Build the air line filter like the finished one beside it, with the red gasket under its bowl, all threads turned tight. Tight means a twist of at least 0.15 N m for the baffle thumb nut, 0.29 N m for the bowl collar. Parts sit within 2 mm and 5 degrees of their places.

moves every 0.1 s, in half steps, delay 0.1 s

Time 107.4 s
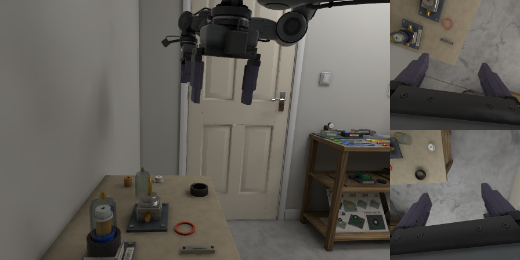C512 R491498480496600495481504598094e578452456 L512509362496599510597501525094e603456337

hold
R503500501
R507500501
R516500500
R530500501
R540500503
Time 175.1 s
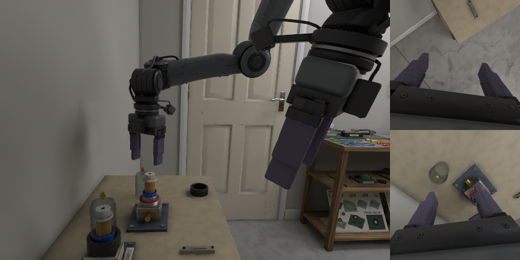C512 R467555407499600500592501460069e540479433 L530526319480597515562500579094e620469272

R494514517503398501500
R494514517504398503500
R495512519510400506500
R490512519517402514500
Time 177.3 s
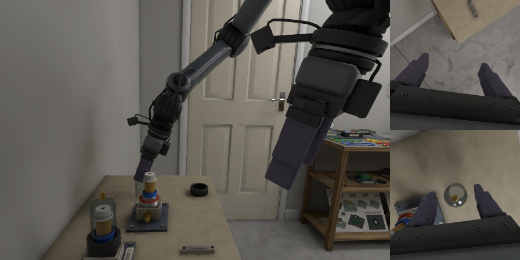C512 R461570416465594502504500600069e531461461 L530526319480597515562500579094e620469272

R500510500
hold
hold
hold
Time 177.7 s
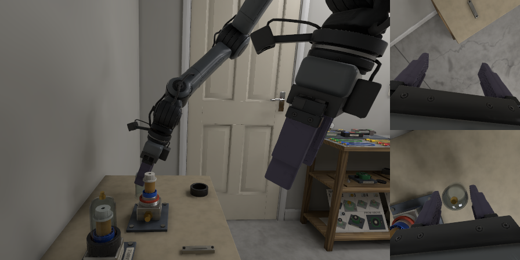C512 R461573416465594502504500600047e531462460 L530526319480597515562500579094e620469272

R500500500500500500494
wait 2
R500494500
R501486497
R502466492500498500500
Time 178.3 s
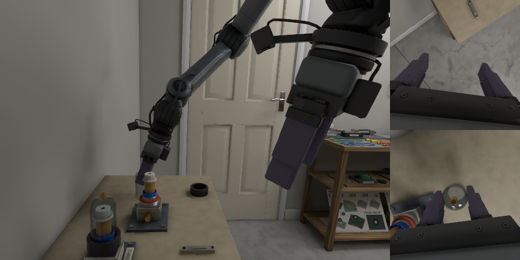C512 R461573416465594502504500600043e531462460 L530526319480597515562500579094e620469272

R505444481500494500500
R510430469500490500500
R515422457500488500500e508484523
R519418451500486500500
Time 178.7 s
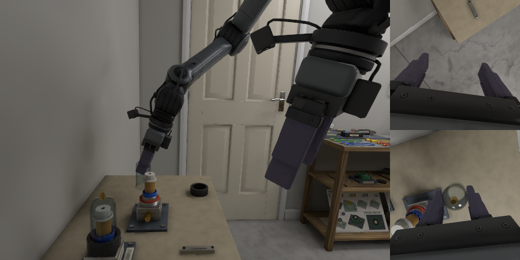C512 R463561412464593500500500600043e532458465 L530526319480597515562500579094e620469272

R519420448500484500500
R521430443500482500500
R523446435499480498500
R526472431499480498500
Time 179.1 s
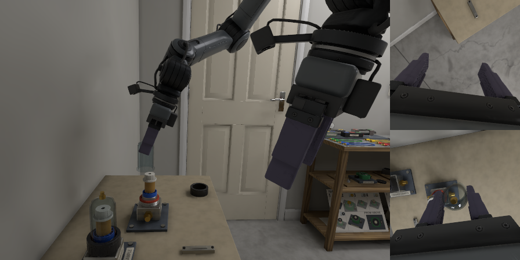C512 R467544400464593496488500599043e532456468 L530526320480597515562500579094e620469272

R522492437500482500500
R516502459500488500500
R507504480500494500500
hold
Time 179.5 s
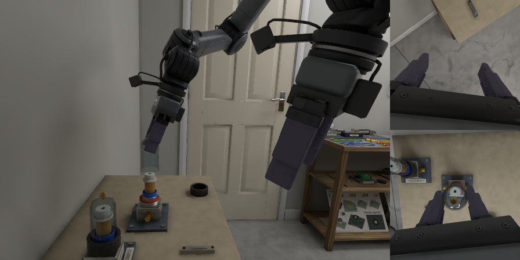C512 R472540387466593491475500597043e529458463 L530526319480597515562500579094e620469272

hold
hold
R498504501
R498508501
R500516500
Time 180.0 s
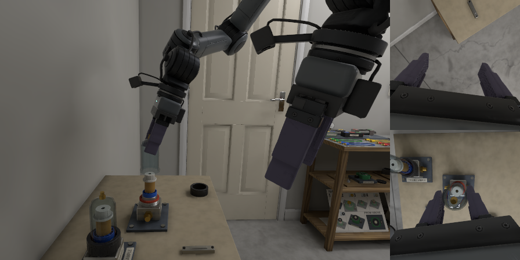C512 R472541387466594491474500597043e529458463 L530526319480597515562500579094e620469272

R501524502
R500530500
R500532500
R500534500
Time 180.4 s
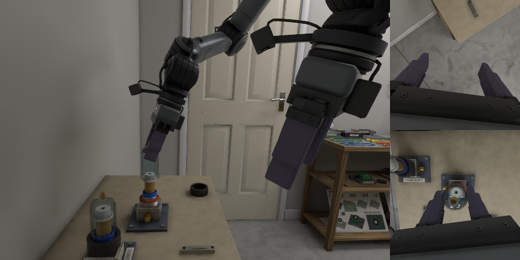C512 R472546387466594491474500597043e529459462 L530526319480597515562500579094e620469272

R498538501
R500536500
R502530499
R500524500
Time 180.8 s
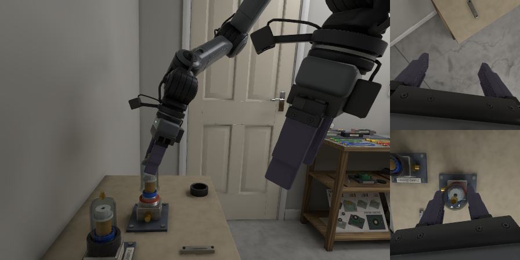C512 R472554387466594491474500597043e529461460 L530526319480597515562500579094e620469272

R498520501
R500512500
R500506500
hold
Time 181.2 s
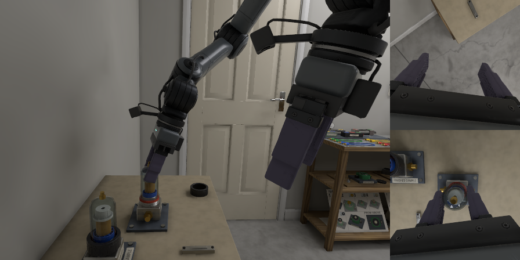C512 R472558387466593491474500597043e529462458 L530526319480597515562500579094e620469272

hold
hold
R503502501500500500515
hold
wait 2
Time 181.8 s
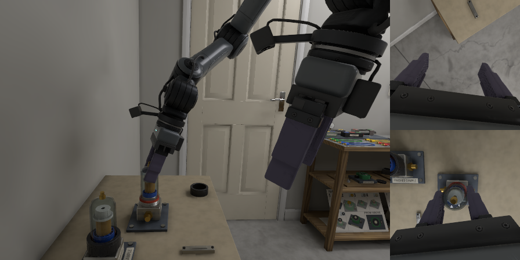C512 R472559387466593491474500597056e529462459 L530526319480597515562500579094e620469272

hold
hold
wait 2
R500494500500500500514
R500486500
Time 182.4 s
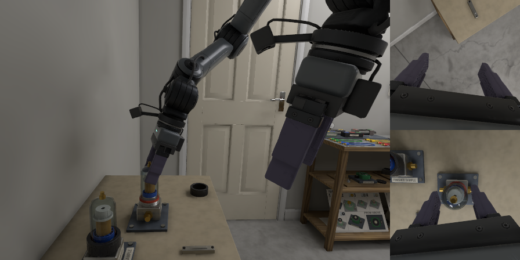C512 R472559387466593491474500597058e529462459 L530526319480597515562500579094e620469272

R498468501
R500454504
R513456516500506500500
R527470528502512499511
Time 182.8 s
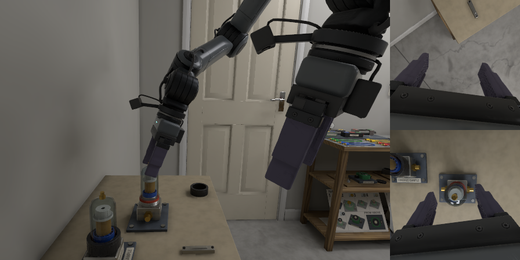C512 R472552387465593491474500597072e530460461 L530526319480597515562500579094e620469272

R547496547501518497500
R559520561499522498500
R562540566500524500500
R560550563500524500500
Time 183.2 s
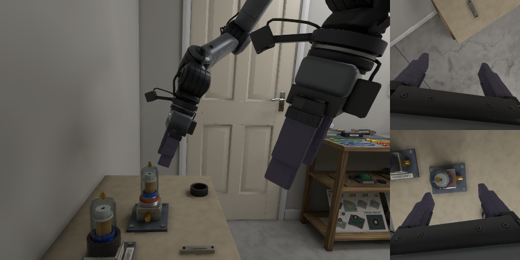C512 R482550397466594495487500599083e536457469 L530526319480597515562500579094e620469272

R558556559500522500500
R556560560500522500500
R556562560500522500500
R556560560500522500500
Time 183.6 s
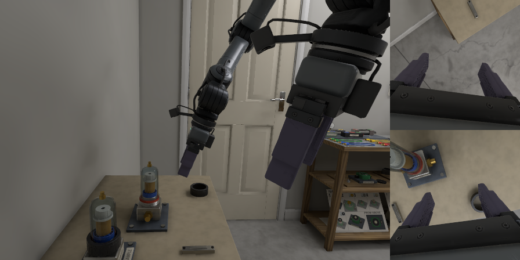C512 R496564413466594502507500600083e546455474 L530526319480597515562500579094e620469272

R551554554500520500500
R543548545500516500500
R526532527500510500500
R513516511
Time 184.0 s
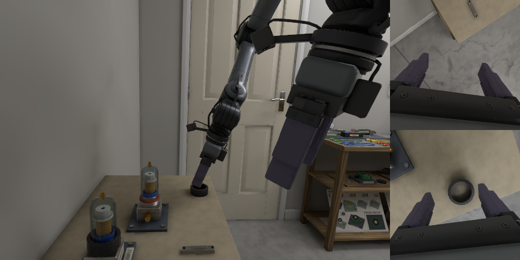C512 R506575423466594507520500598083e550456475 L530526319480597515562500579094e620469272

hold
R500502500
hold
hold
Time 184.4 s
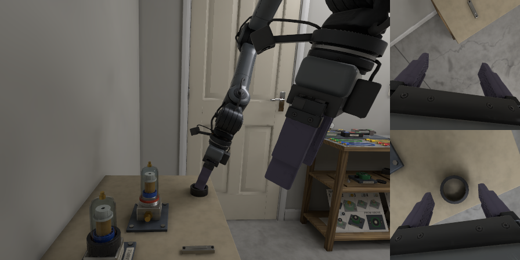C512 R507577425467594507521500598083e551457474 L530526319480597515562500579094e620469272

R499506498
R499514498
R499526498500502500500
R499532498500502500468
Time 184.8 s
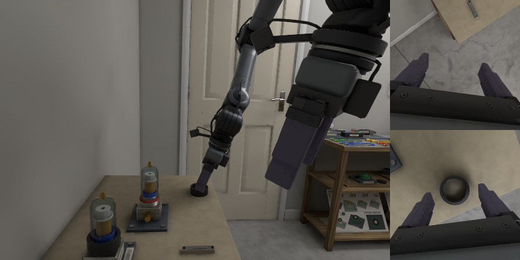C512 R507579424467594507521500598083e551458473 L530526319480597515562500579094e620469272

R500524500
R500512500
hold
hold
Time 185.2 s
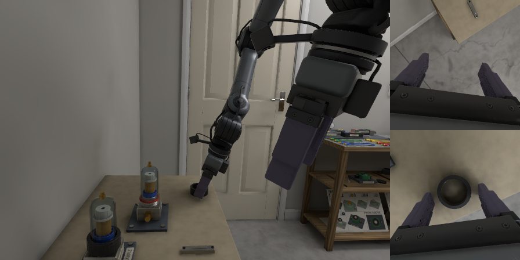C512 R507584425467594508522500598076e550461470 L530526319480597515562500579094e620469272

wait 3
R500500500500500500492
hold
hold
R500496500
R499486498500498500500
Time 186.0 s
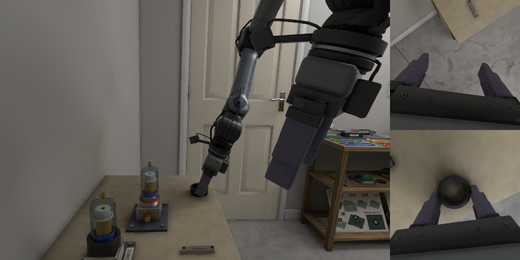C512 R507584424467594508522500598057e550461470 L530526319480597515562500579094e620469272

R491468491500494500500
R481452483500488500500
R468440467500480500500
R457434455500472500500
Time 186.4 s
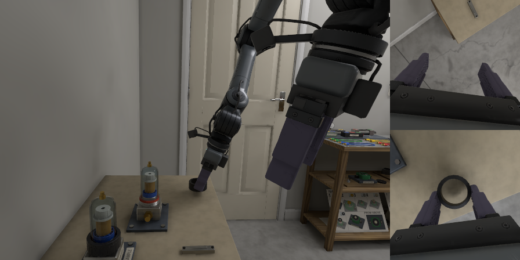C512 R505577422466594506517500599057e549458473 L530526319480597515562500579094e620469272

R451432449499468498500
R451432449499466498500
R450432447500466500500
R450434447500468500500
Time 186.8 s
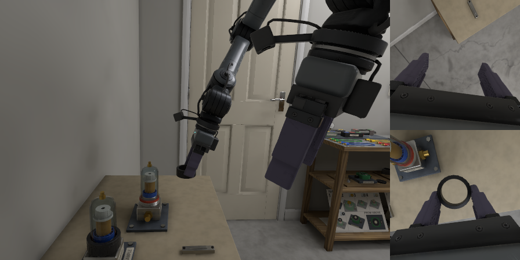C512 R494560410466594497490500600057e542452476 L530526319480597515562500579094e620469272

R452434446500466500500
R453438448500466500500
R450450447500466500500
R452466446500466500500
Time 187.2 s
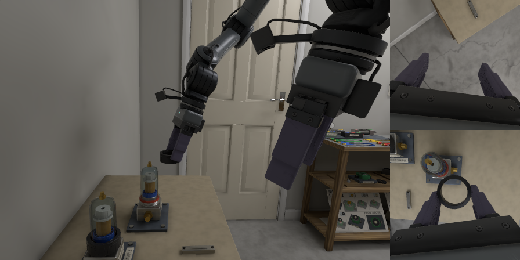C512 R483546398468594488465500594057e533451473 L530526319480597515562500579094e620469272

R458484453500470500500
R464500460499476498500
R478506476499486498500
R490506490500494500500
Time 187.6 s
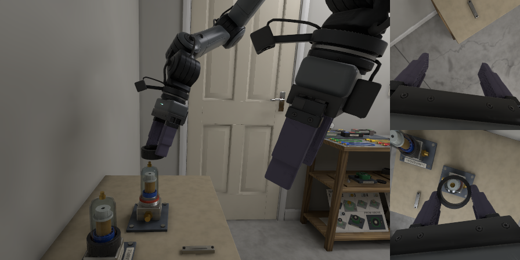C512 R474543389472594481446500584057e526453467 L530526319480597515562500579094e620469272

hold
hold
hold
hold
hold
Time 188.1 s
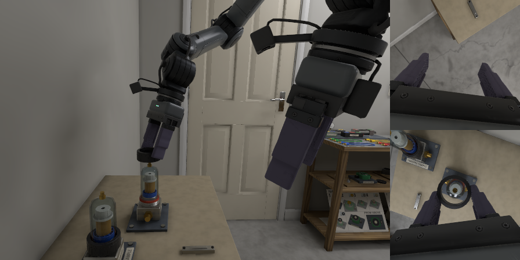C512 R473544388472594481445500583057e526453467 L530526319480597515562500579094e620469272

hold
R503500501
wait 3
R499504498
R499510498
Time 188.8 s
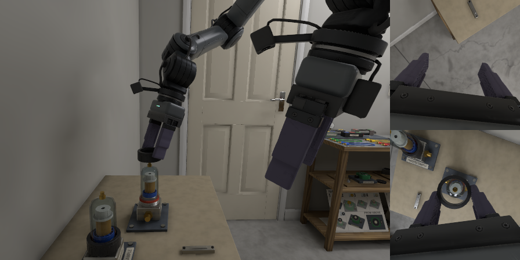C512 R474544388472594481445500583057e526453467 L530526319480597515562500579094e620469272

R500518500
R500526500
R499530498
R500532500
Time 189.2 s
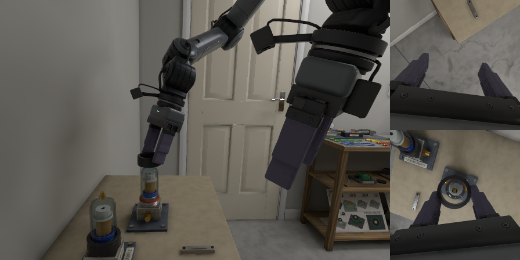C512 R474548388472594481445500583057e526454466 L530526319480597515562500579094e620469272

R500538500
R500546500
R500550500
R501552502
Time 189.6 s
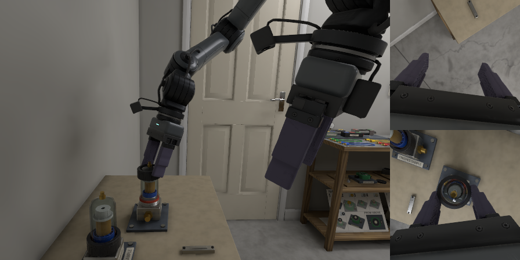C512 R473557388472594481445500583057e527457462 L530526319480597515562500579094e620469272

R500550500
R500544500
R500532500
R500522500
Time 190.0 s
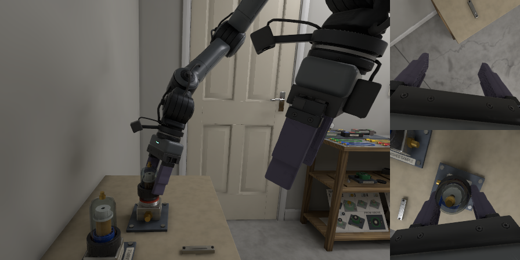C512 R474568388472594481444500583057e527461458 L530526319480597515562500579094e620469272

R500514500
R500508500
R500504500
hold
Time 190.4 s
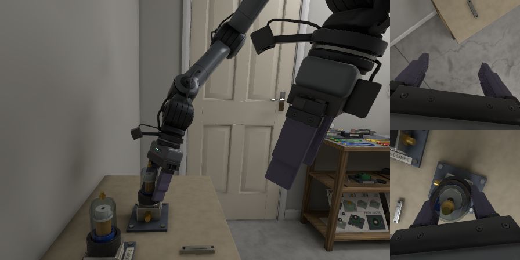C512 R474571388472594481445501583057e527462456 L530526319480597515562500579094e620469272

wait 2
Re477486499
Re458474498
Re456472495
Re457472492
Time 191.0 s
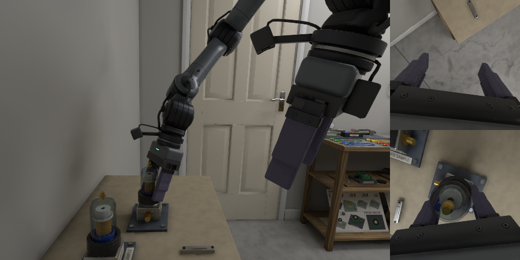C512 R474571388472594481445501583057e520458456 L530526320480597515562500579094e620469272

Re457474489
Re458474487
Re458472482
Re459472479
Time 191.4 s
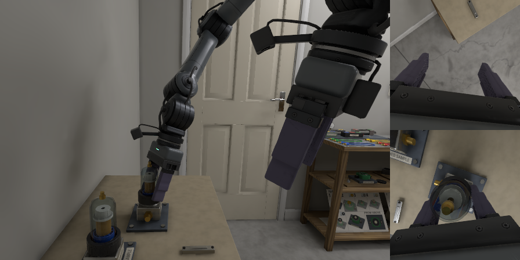C512 R474571388472594481445501583057e511452453 L530526319480597515562500579094e620469272

Re460474477
Re460474474
Re460474469
Re465476469
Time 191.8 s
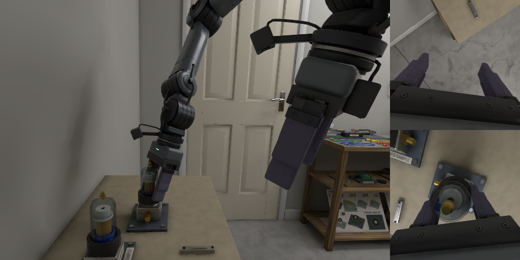C512 R474571388472594481445501583057e504447450 L530526319480597515562500579094e620469272

R500504500501512502500
R500504500501526502500
R502504499500542500500e509518491
R501504497502556499500
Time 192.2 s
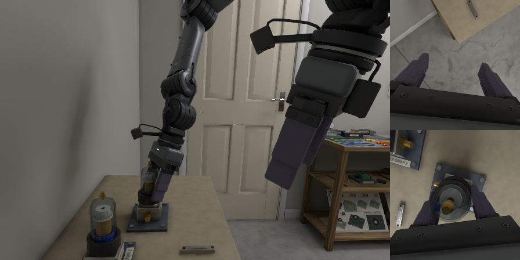C512 R474571388469594484456501590057e501446446 L530526319480597515562500579094e620469272

R501504497502572499500
R500504496500584500500
R500504496500588500500
R497504495500590500500
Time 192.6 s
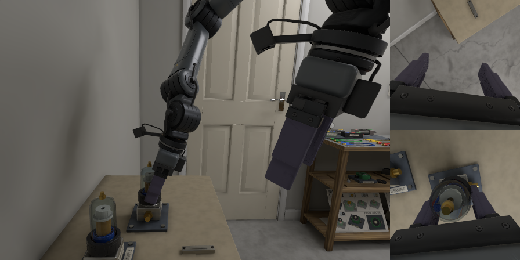C512 R474571387466594504512501599057e507455442 L530526319480597515562500579094e620469272

R497504495500590500500
R495504496500590500500
R495504496500588500500
R494504497500588500500
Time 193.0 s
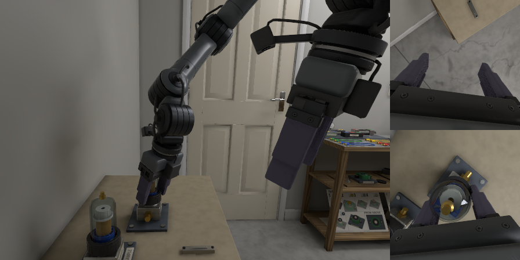C512 R473571386474594522567500575057e513464435 L530526319480597515562500579094e620469272

R494504497500588500500
R494504497498590501500
R492504498498590501500
R493504499498588501500
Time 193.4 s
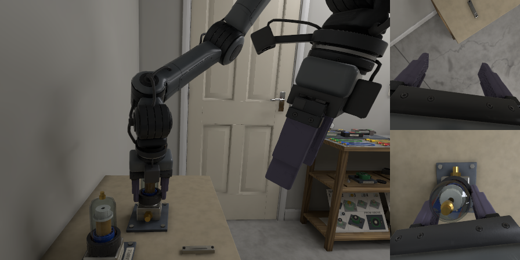C512 R473571386494594534599500516057e519471421 L530526319480597515562500579094e620469272

R493504499498588501500e489496456
R493504499498590501500
R494504501498590501500
R494504501498588501500
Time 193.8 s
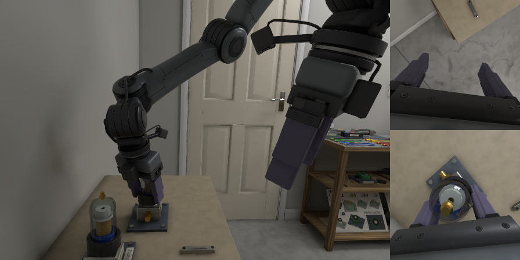C512 R472571386517594530586500450057e517471411 L530526320480597515562500579094e620469272

R494504501498588501500
R495504503498590501500
R496504502498590501500
R496504502498590501500
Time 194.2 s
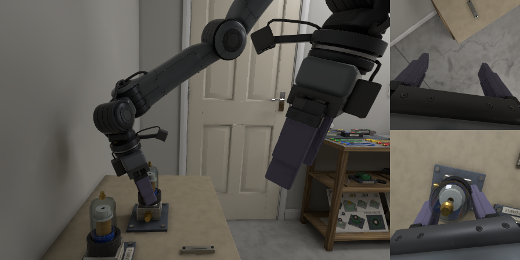C512 R472571387532594512535500406057e517471409 L530526319480597515562500579094e620469272

R496504502499590503500
R496504502499590503500
R497504504499590503500
R499504503499590503500
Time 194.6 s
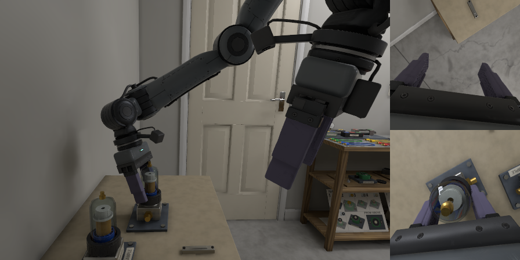C512 R472572388533594489468500405057e525475411 L530526320480597515562500579094e620469272

R499504503499590503500
R499504503499590503500e570522477
R501504502501590502500
R501504502501592502500
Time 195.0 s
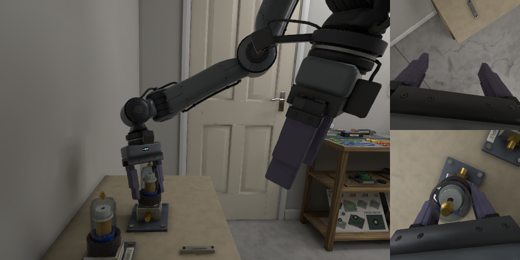C512 R472572388519594471416500446057e540481406 L530526319480597515562500579094e620469272

R501504502501592502500
R503504501501590502500e571506463
R503504501501590502500e569504480
R503504501501590502500e567504497
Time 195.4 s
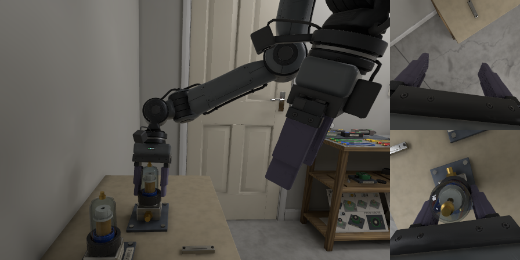C512 R473572388496594466401500512057e556483397 L530526319480597515562500579094e620469272

R502504499500590500500e565504510
R502504499500588500500e556502510
R502504499500578500500e542498506
R502502499500564500500e528498501
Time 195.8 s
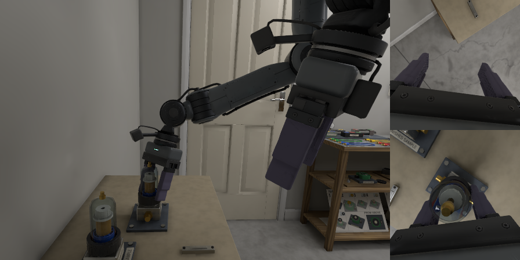C512 R473572388476594476431500572057e569484397 L530526319480597515562500579094e620470272

R502502499500548500500e516498500
R500502500500534500500
R500502500500518500500
hold
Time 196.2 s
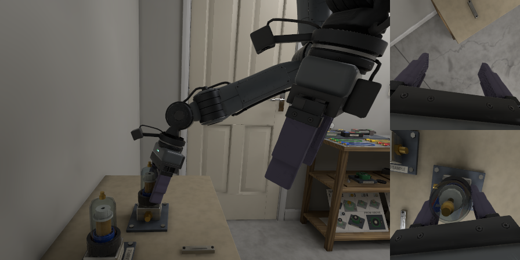C512 R474572388468594487462500593057e574483397 L530526319480597515562500579094e620469272

R500502500500502500500
hold
R500502500500500500516
hold
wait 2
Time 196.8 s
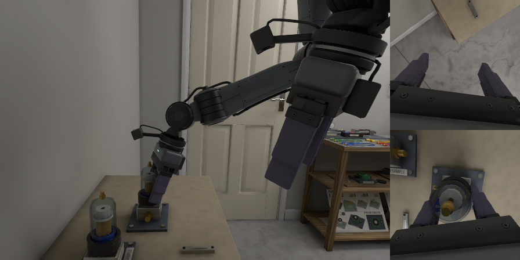C512 R474572388468594488465500594057e574483396 L530526319480597515562500579094e620469272

hold
hold
R499500503500498500500
R499500503500488500500
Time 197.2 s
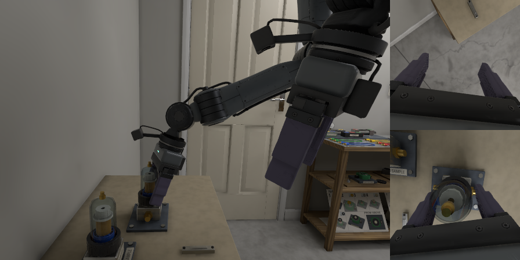C512 R474572387468594488465500594073e574483396 L530526319480597515562500579094e620469272

R498500501500474500500
R498500501500456500500e486506528
R498500501500440500500
R497498506500424500500
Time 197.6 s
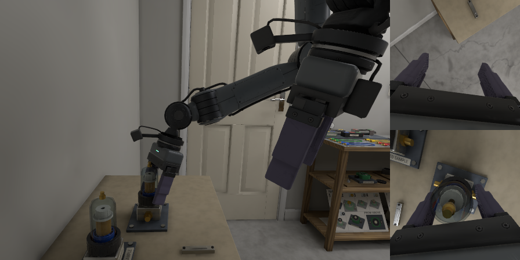C512 R474572388472594480442500581073e572484400 L530526319480597515562500579094e620469272

R495498503500412500500
R496498502500408500500e426502543
R496500502500406500500
R495500503500406500500
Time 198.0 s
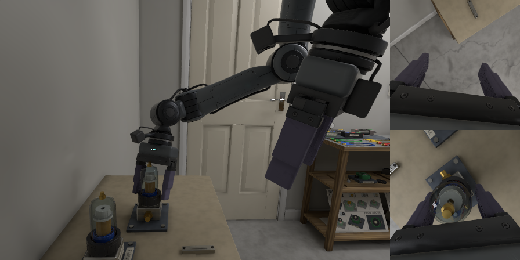C512 R473572388490594468404499527073e560485409 L530526319480597515562500579094e620469272

R495498498499406498500
R495498496499406498500
R495500498500406500500
R497500499500406500500
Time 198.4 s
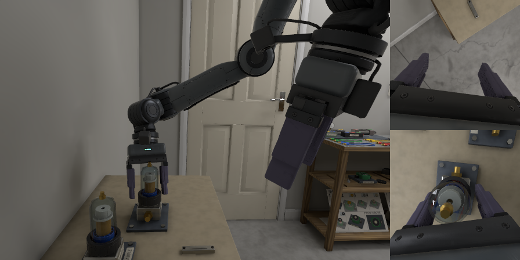C512 R472572388514594470410499456073e539481416 L530526319480597515562500579094e620469272

R496500497499408498500
R495500496500408500500
R497498495500406500500
R502500495502406499500
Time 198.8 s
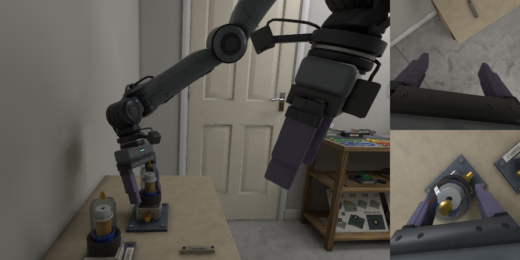C512 R471572388531594487462499407073e520472416 L530526319480597515562500579094e620469272

R500500496502408499500
R501500497500408500500
R502500495500408500500
R503500494500406500500
